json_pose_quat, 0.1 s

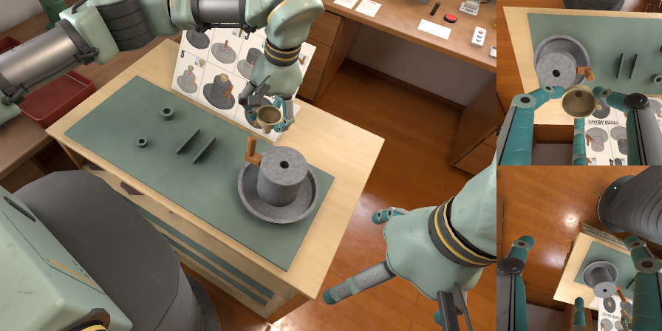R 360 -355 1126, 0 0 -100, 0 100 0, 142, tips 0 -82 147, 71 41 147, -71 41 147. L 537 -36 1057, -1 1 -100, -64 76 1, 50, tips 0 32 146, 29 -17 146, -29 -16 146. Base. Camera 156 -251 1525, 45 30 -84, 63 -77 7
{"right": {"position": [0.360, -0.355, 1.126], "rotation": [0.001, 0.000, -1.000, 0.000], "gripper": 0.142, "thumb": [0.000, -0.082, 0.147], "index": [0.071, 0.041, 0.147], "middle": [-0.071, 0.041, 0.147]}, "left": {"position": [0.537, -0.036, 1.057], "rotation": [0.003, 0.343, -0.939, -0.004], "gripper": 0.050, "thumb": [0.000, 0.032, 0.146], "index": [0.029, -0.017, 0.146], "middle": [-0.029, -0.016, 0.146]}, "base": [0.000, 0.000, 0.000]}

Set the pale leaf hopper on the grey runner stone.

{"left": {"position": [0.538, -0.089, 1.057], "rotation": [0.001, 0.343, -0.939, -0.001], "gripper": 0.035, "thumb": [0.000, 0.017, 0.141], "index": [0.010, -0.007, 0.139], "middle": [-0.012, -0.005, 0.139]}}
